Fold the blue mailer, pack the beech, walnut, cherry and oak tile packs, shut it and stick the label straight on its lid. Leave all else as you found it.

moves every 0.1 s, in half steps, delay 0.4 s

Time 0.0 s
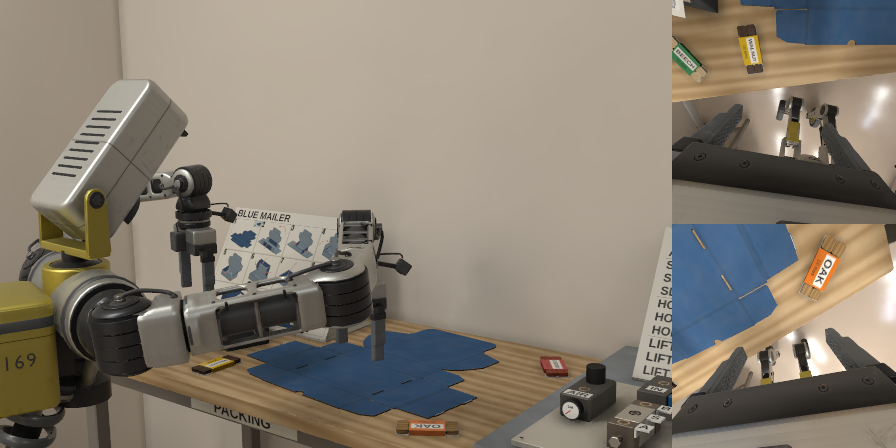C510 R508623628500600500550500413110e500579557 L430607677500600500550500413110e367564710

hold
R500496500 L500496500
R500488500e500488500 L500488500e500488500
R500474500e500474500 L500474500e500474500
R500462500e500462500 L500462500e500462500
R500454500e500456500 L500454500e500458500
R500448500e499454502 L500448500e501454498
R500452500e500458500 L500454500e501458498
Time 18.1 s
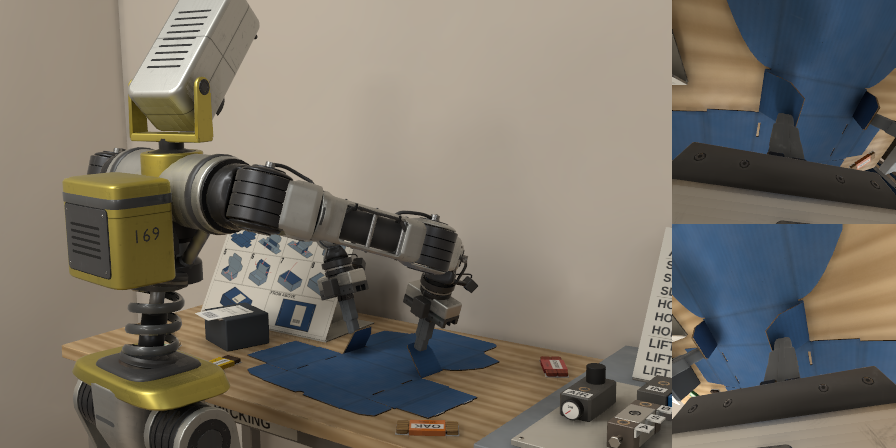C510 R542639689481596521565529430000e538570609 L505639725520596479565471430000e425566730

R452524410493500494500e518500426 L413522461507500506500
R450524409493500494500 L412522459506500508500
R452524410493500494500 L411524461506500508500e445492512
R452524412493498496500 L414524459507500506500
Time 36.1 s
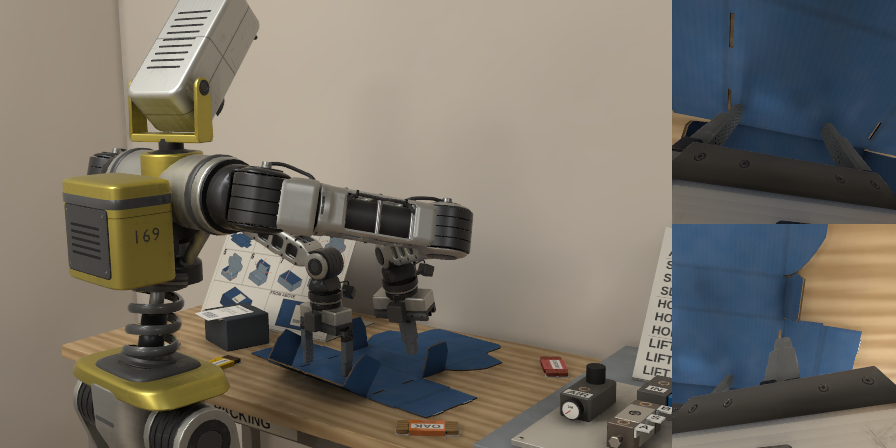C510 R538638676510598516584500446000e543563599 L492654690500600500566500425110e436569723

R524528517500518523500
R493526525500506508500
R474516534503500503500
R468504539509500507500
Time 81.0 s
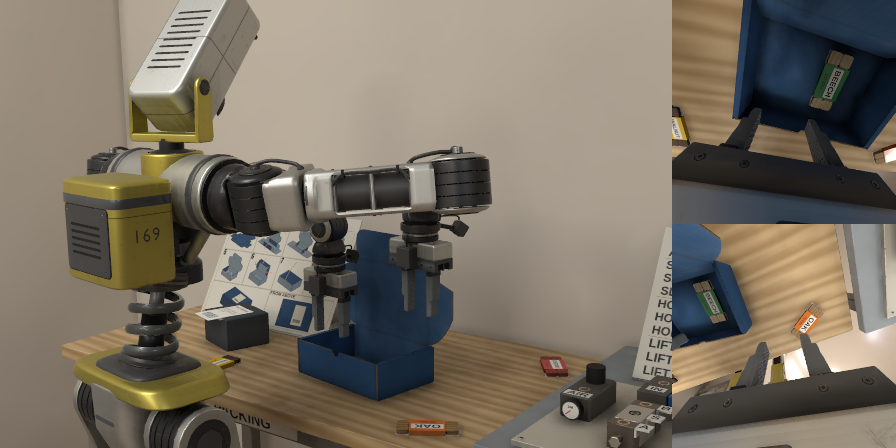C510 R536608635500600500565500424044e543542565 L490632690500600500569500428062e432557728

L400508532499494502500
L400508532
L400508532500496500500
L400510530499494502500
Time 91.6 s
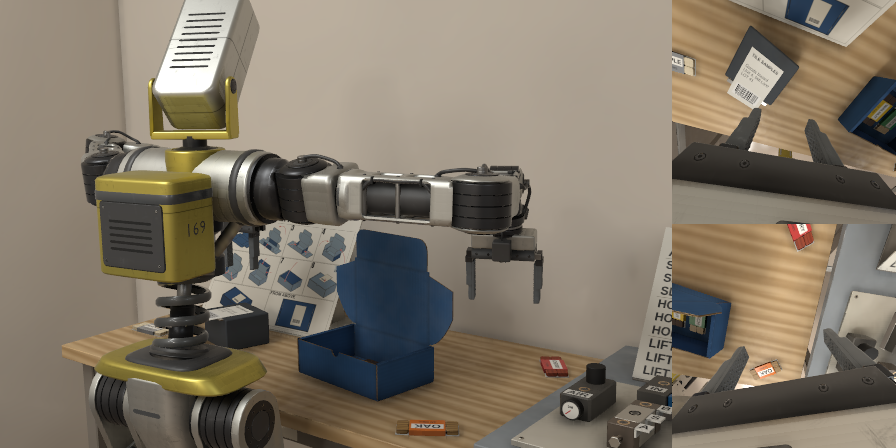C510 R577608650504599515595501468087e555549575 L445608737500600500583500444062e374543738

R551548578512516493500
R551546578513514491500e512510576
R551546577513514491500e507512579
R551546577512514493500e502520584
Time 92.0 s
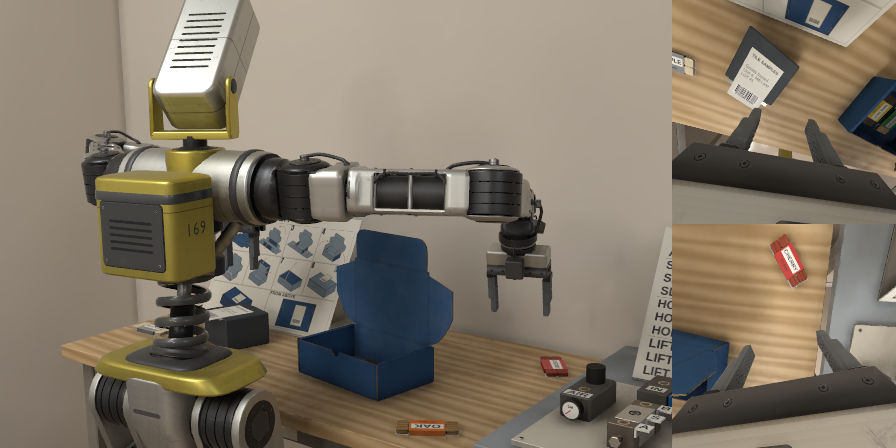C510 R588619667510597522591500458087e560549591 L445608737500600500583500444062e374543738

R551546577512516493500
R549544572512514493500
R529528543507508496500
R510508515
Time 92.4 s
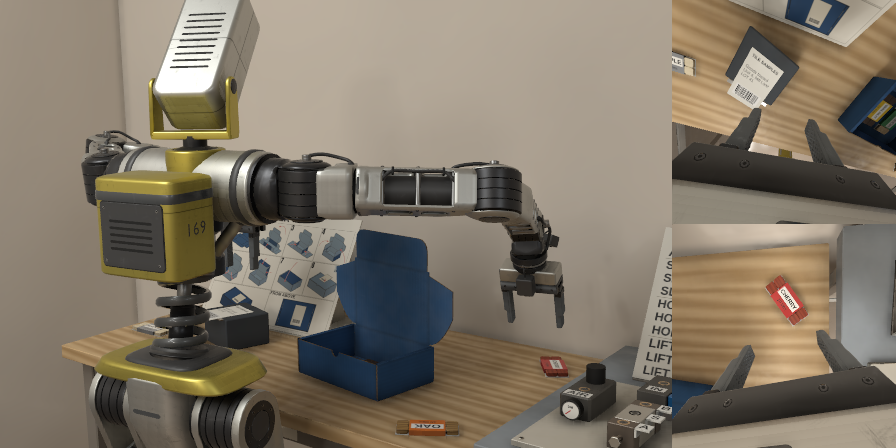C510 R599629683518594529586499448087e562553609 L445608737500600500583500444062e374544738

R504498501502502499500
hold
hold
R504528507
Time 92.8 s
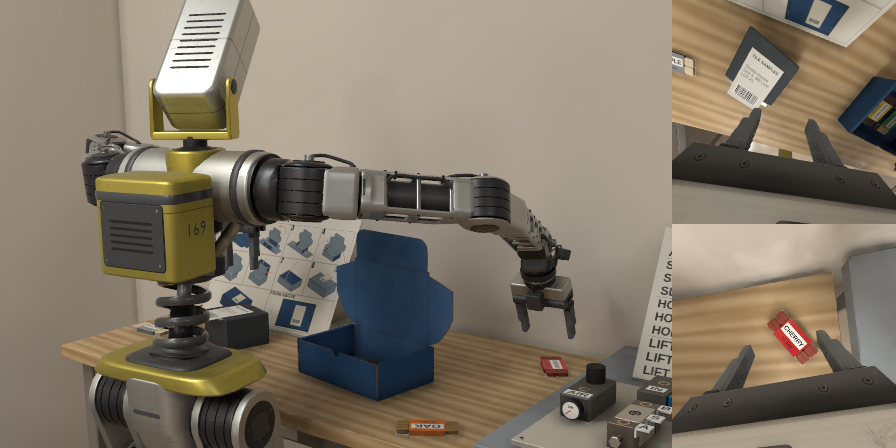C510 R607637695523592532582500442087e561558620 L445608737500600500583500444062e374543738

R509554513
R510562515500502500500
R509556513
R507548510
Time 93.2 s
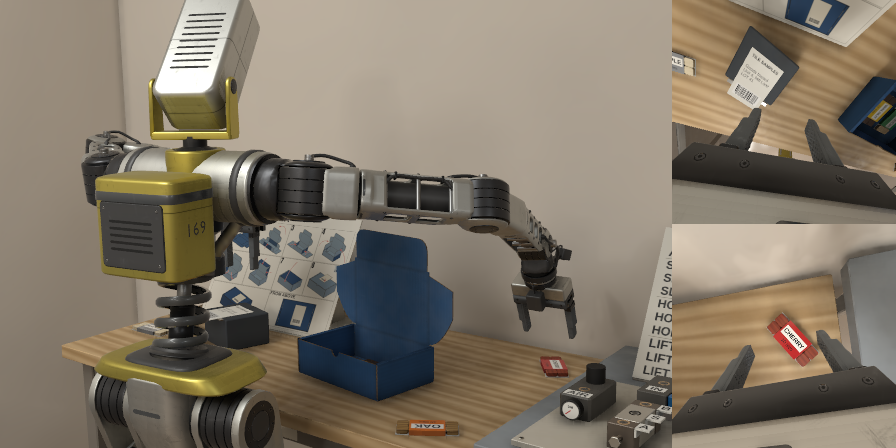C510 R608637695524591533581500442087e560559621 L445608737500600500583500444062e374544738

R506542508
R505526505
hold
hold
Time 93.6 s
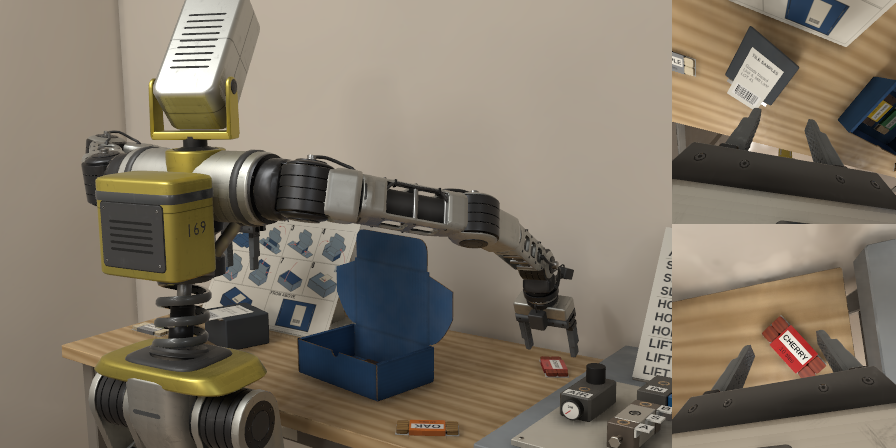C510 R610650698524591533581500441087e556569630 L445608737500600500583500444062e374544738

hold
R500500500500500500460
R500500500500500500460
R500500500500500500460
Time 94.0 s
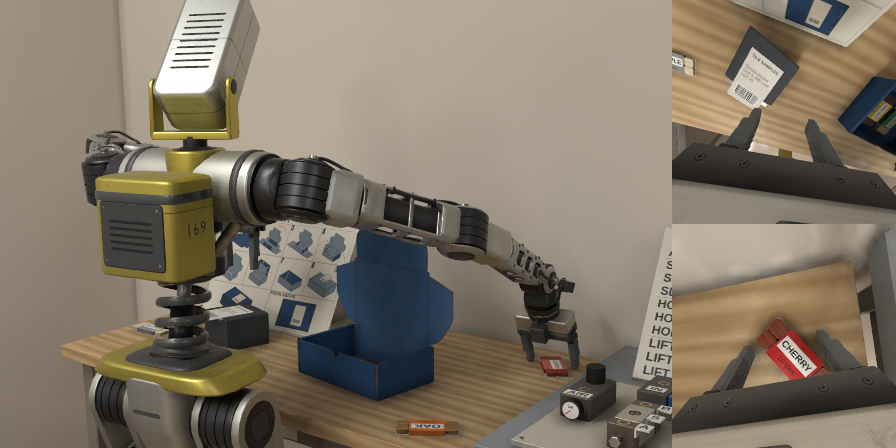C510 R610655699524591533581500441087e554572633 L445608737500600500583500444062e374544738

R500500500500500500490
R500500500500500500490
R500500500500500500490
R500500500500500500490
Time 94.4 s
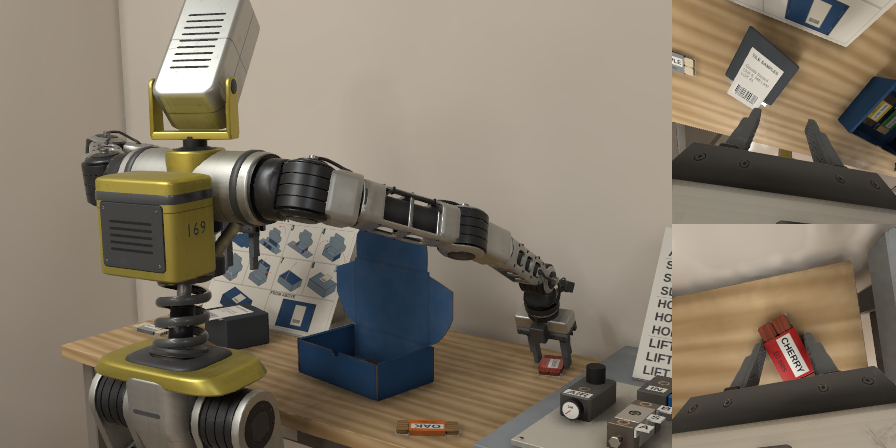C510 R611654699524591533581500441045e554572633 L445608737500600500583500444062e374544738

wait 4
R494462492500500500507
R488426484e538430444
R483408479
R474410482
R460410487498502501500
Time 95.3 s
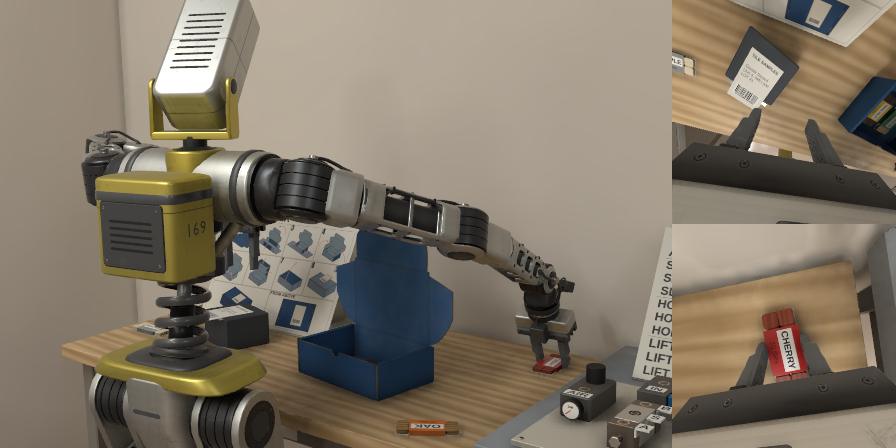C510 R610652699524591533581500441045e556569630 L445608737500600500583500444062e374544738

R447410487497504503500
R441408490497504503500
R438408491498504501500e501454459
R436408491498504501500e500458463
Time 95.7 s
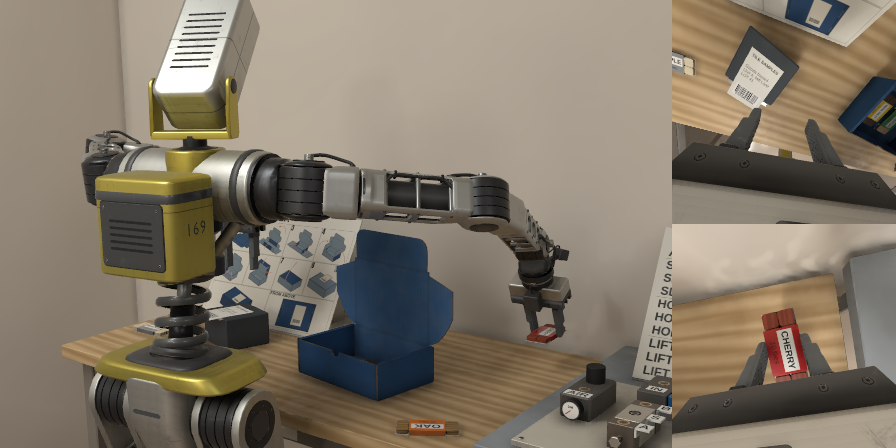C510 R604632695524591532580500440045e561554617 L445608737500600500583500444062e374543738

R436408491497506503500e498468468
R436408491e498470479
R434412490497504503500e497470482
R428418490497506503500e497474489
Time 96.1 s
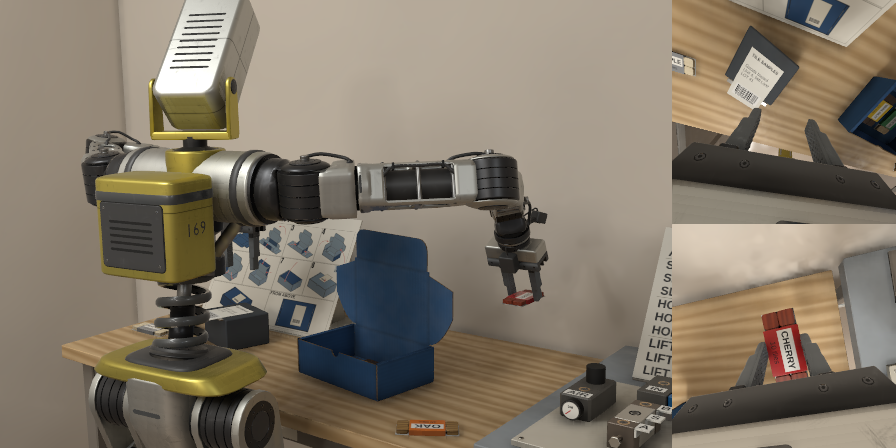C510 R591612693524592530578500438045e562545608 L445608737500600500583500444062e374543738

R422424491497506503500e497476497
R416432489497504503500e496472501
R412438488497506503500
R406446486495506503500
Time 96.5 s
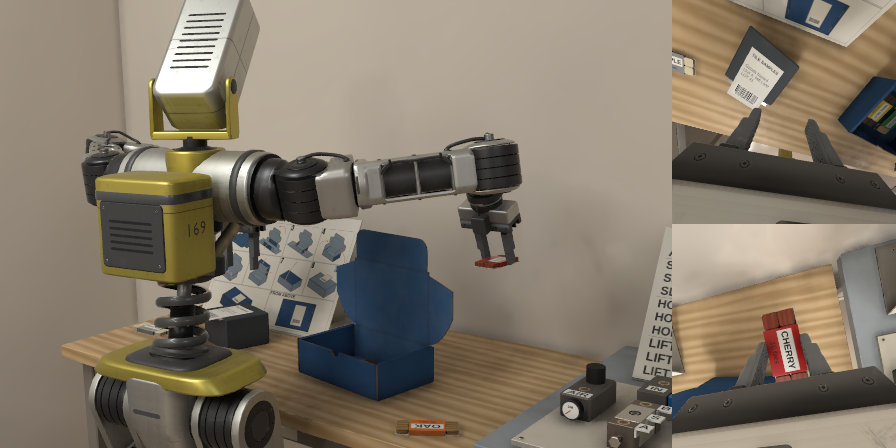C510 R576593691524593528576500435045e562539604 L445608737500600500583500444062e374543738

R400452487495506503500
R398456486497506503500
R398458486496506505500
R402468485496506505500e486460536
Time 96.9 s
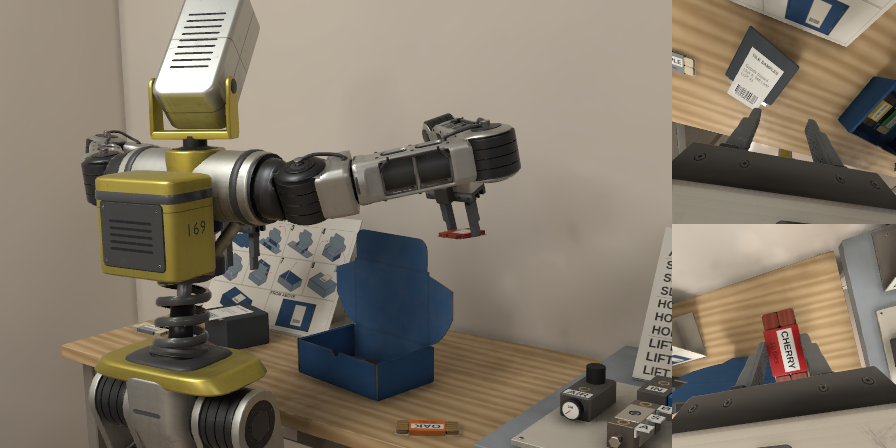C510 R558580689523594525573500432045e561533605 L445608737500600500583500444062e374543738

R410480488497506503500
R424500489497504503500
R440522492497504503500
R456546494
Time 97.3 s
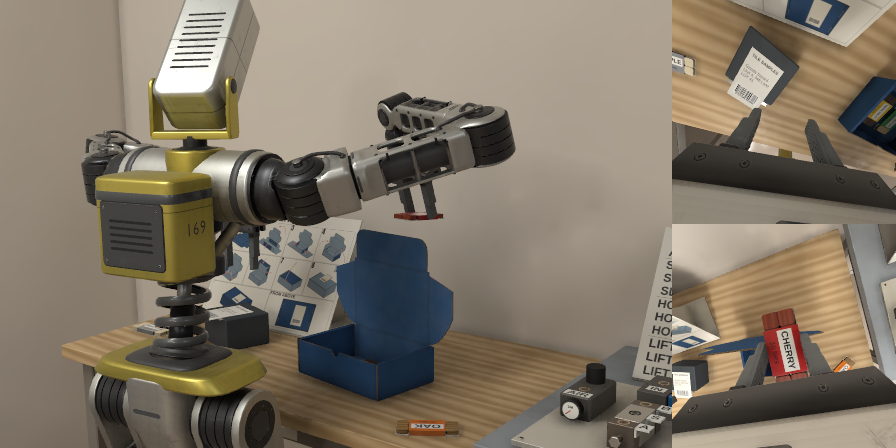C510 R536571686522595522570500428045e559526611 L445608737500600500583500444062e374543738

R470568496498502501500
R486588498
R496602499499502502500e507536519
R498608499e507540519
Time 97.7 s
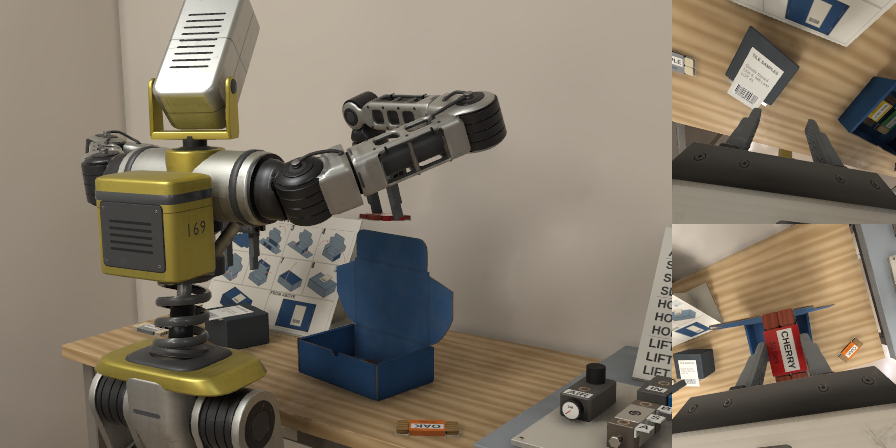C510 R522576684521596520568500426045e557524618 L445608737500600500583500444062e374543738

R498610499e507546521
R500610500e504550522
R500608500500502500500
R500604500
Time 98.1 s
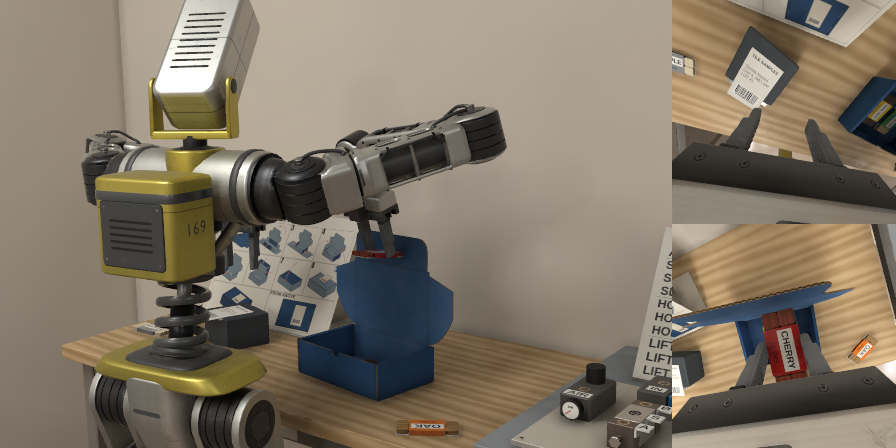C510 R520597684521596518566500425045e559531623 L445608737500600500583500444062e374543738

R500598500
R502588501
R503576503e496538515
R505570504e494534515
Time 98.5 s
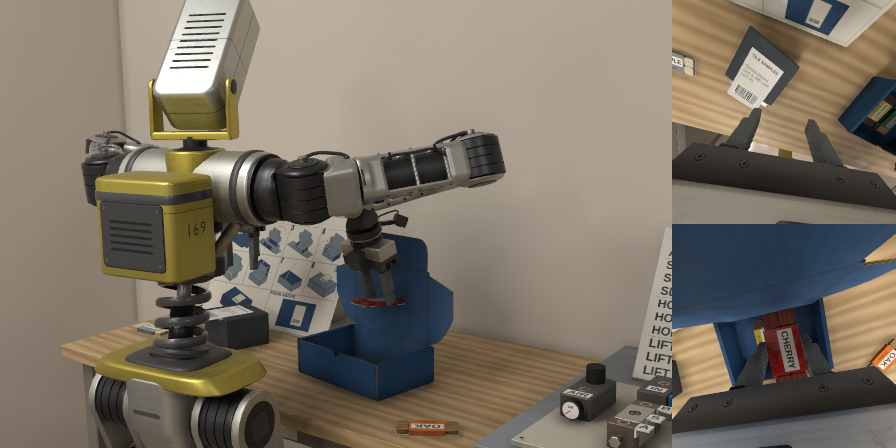C510 R520621684521596518566500425045e559543629 L445608737500600500583500444062e374544738

R505568504e491534516
R505568504
R503562505
R501538502
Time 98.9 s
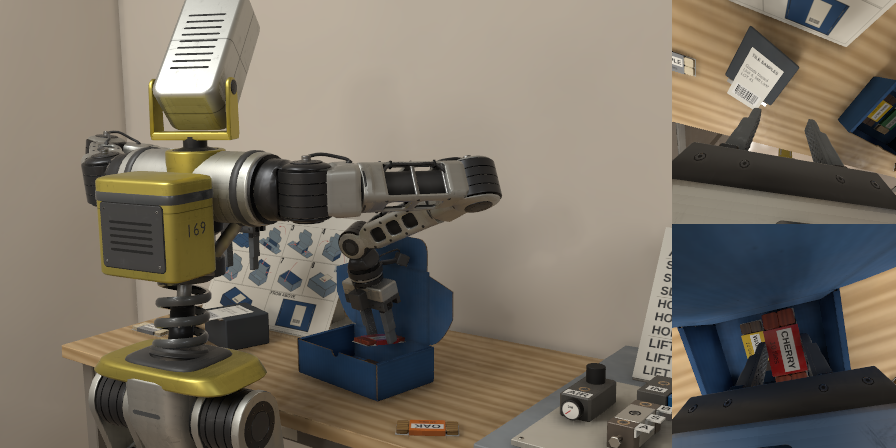C510 R521639685521596518566500425045e558553633 L445608737500600500583500444062e374544738

R500512500
hold
hold
R501502498499500502517
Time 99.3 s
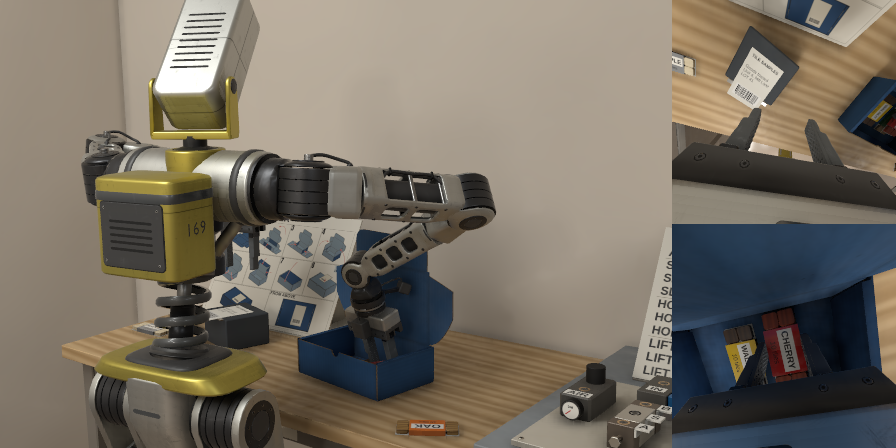C510 R522651686521596518566500425046e556560636 L445608737500600500583500444062e374543738

hold
hold
hold
hold
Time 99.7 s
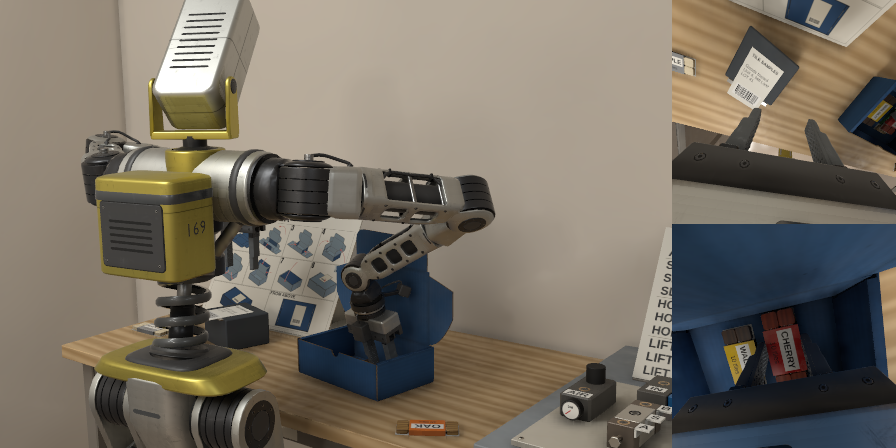C510 R522651685521596519566500425062e556560635 L445608737500600500583500444062e374543738

hold
R498464499
R495430496e509456490
R494422490498502499500
R498432483498504501500
R506452462499514504500
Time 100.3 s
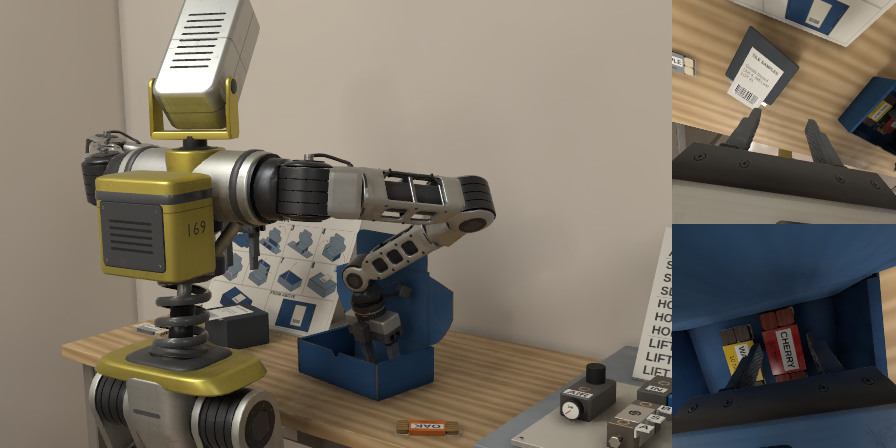C510 R522651685521596518566500425062e557558634 L445608737500600500583500444062e374543738

R515474438498524508500
R523494417495532511500
R528504408495536511500
R529508402497538512500
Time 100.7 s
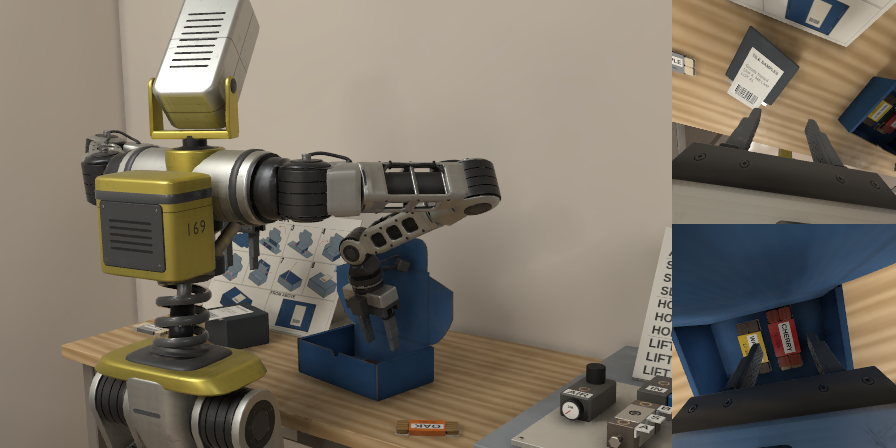C510 R521635683520596518564501423062e559550628 L445608737500600500583500444062e374543738

R527508402496538513500
R527508404494538513500
R529510404495538511500
R529508404495538511500
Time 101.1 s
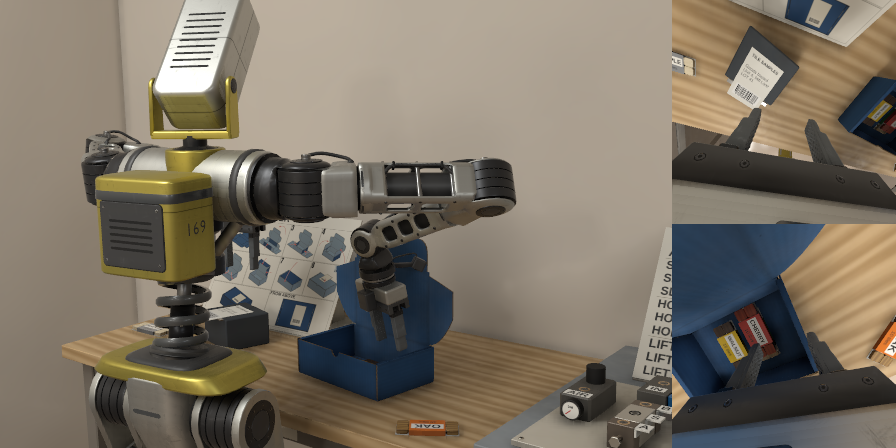C510 R526633664516598511543503410062e562551606 L445608737500600500583500444062e374543738

R527508404494536513500
R527508404496536513500
R527506410497536512500
R517504445496522505500
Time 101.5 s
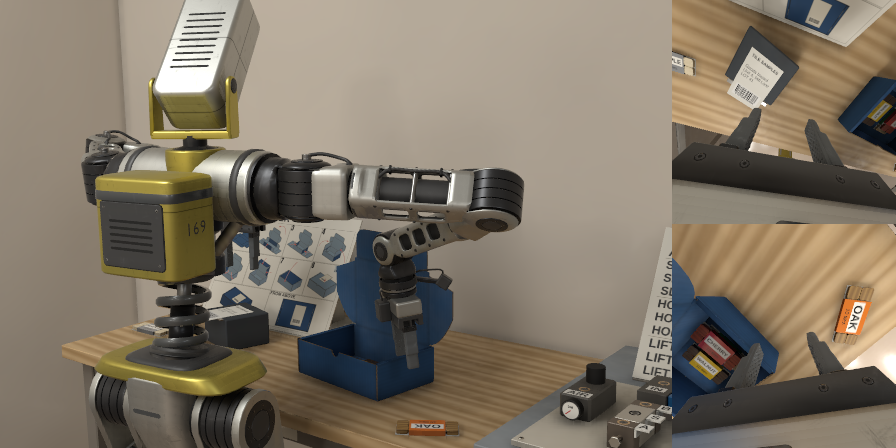C510 R532635643509600504515503401062e556551578 L445608737500600500583500444062e374543738

R505502483498508501500
hold
hold
R501528498500500500540
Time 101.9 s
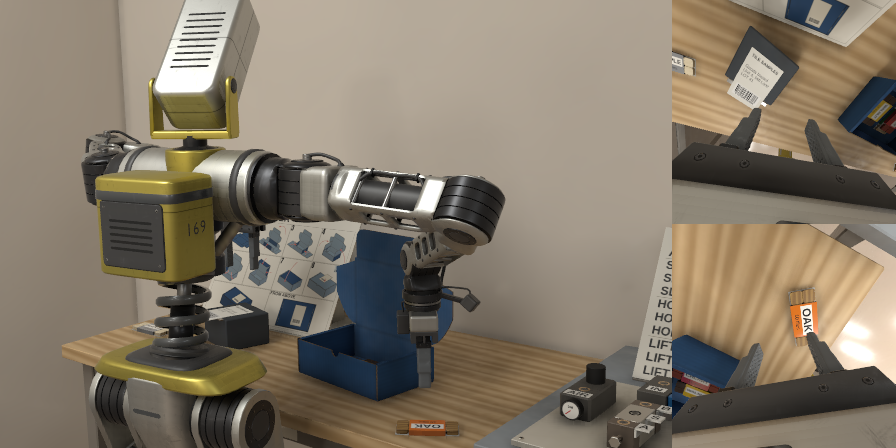C510 R537636623500600501489501401062e543550558 L445608737500600500583500444062e374543738

R499556498500500500540
R498564499500500500540
R498558499500502500511
R498552499
